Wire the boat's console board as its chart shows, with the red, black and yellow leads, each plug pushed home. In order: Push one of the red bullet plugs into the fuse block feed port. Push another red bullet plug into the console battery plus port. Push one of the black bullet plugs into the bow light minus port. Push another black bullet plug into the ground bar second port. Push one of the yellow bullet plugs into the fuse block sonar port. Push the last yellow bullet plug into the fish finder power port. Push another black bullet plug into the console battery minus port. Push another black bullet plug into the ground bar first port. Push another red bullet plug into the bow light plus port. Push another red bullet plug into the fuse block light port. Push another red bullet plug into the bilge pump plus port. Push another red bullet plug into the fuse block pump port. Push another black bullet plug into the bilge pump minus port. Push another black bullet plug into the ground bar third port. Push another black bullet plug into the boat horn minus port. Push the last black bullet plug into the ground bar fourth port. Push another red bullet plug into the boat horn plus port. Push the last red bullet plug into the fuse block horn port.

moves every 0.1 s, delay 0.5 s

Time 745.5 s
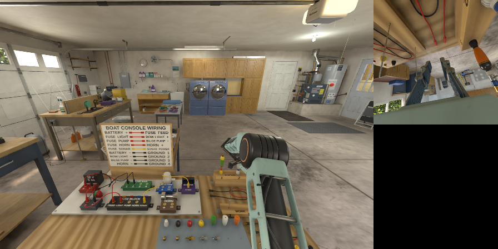C520 R605636397570571491513500599030e548545326

R500503499500500500500
R500501500
hold
hold
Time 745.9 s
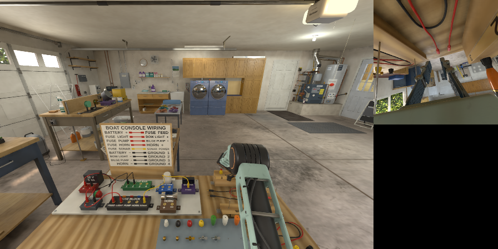C520 R606651396578562489514500599030e544556333

hold
R501500500500500500489
R503502501
R504503501
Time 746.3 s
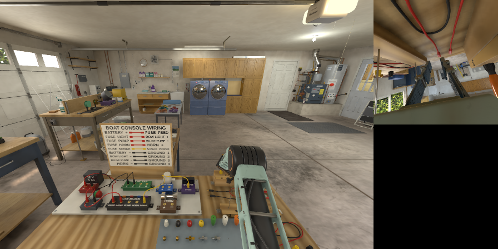C520 R607654396578561489514500599030e544558334

R505503502
R505503502
R504504502500499500500
R504503501
R504503501
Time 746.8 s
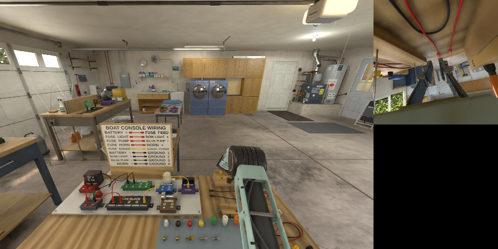C520 R607654397578561489514500599019e544558334

R505503502
R504503502
R504503502
R504503502
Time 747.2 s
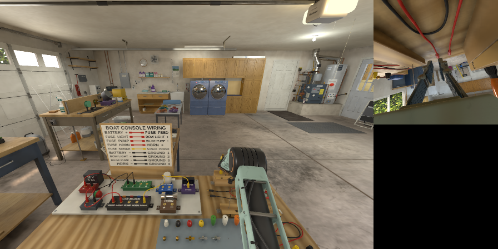C520 R609656397578561490513500599019e545560335

R505503501
R505503501500499500500
R504504501
R503504501
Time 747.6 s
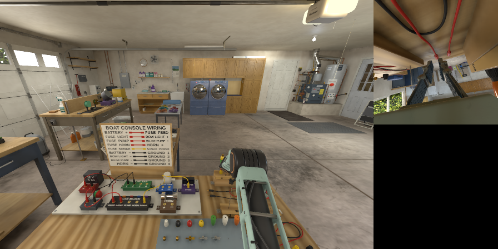C520 R611657398578561490513500599019e546561335

R504504501
R504504501
R504505500
R503505500
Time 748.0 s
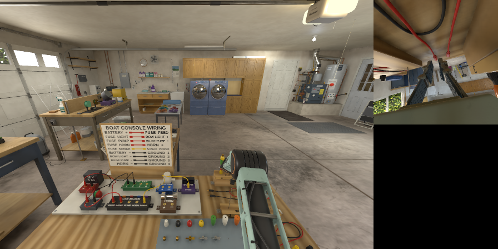C520 R613658399578561490512500599019e547562336

R502505500
R502504500
R501503500
R501502500
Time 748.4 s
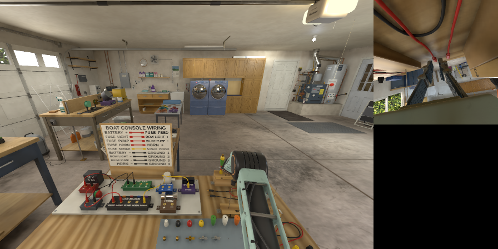C520 R615660399578561490512500599019e548564337

R500502500
hold
hold
R500501500
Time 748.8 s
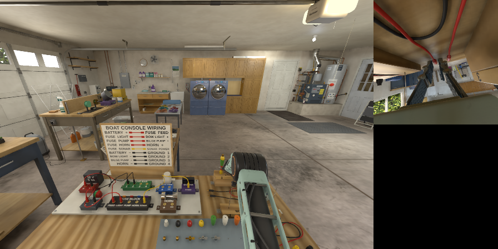C520 R616662399578561490512500599019e548566337

R500500500500500501481
hold
R500500500500500500500
hold
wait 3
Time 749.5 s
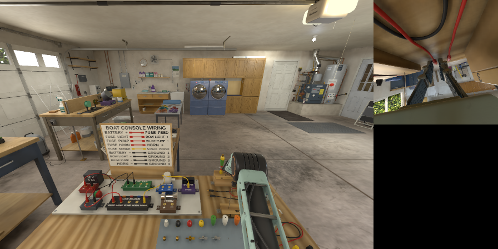C520 R616662399578562491512500599019e548565337

hold
R500497500
R499494500
R499487500
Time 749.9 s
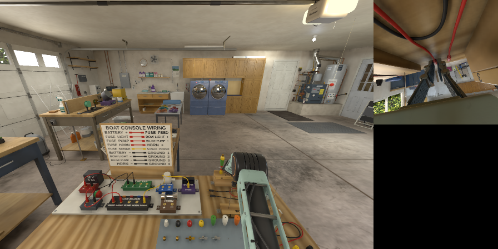C520 R616662399578562491512500599011e548566337

R500480500
R500472500
R500467500
R500464500
R499463500e503481489
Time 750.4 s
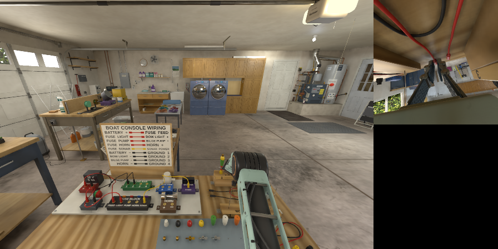C520 R616661399578562491512500599011e548565337

R497462499
R494463499
R490464499500501501500
R487466498500503502500
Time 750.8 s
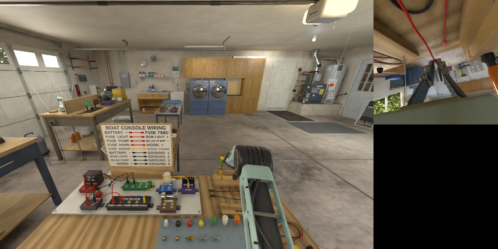C520 R616648399578562491512499599011e548557333

R484467497500505504500
R481468497501507506500
R479469496501509508500
R478472496502511509500
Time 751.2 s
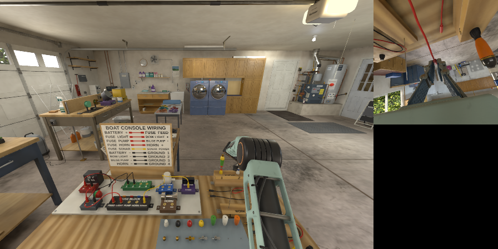C520 R614631399578562491512500599011e548548328

R478475495503512511500
R478475495503513512500
R479476494504514512500
R479477494505514511500
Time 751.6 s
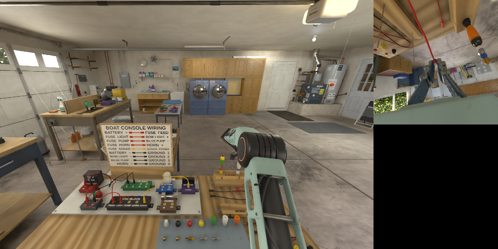C520 R606616397572568485520500598011e546543324

R478476493506514511500
R478476493506514511500
R479476493507514511500
R480476492507514511500
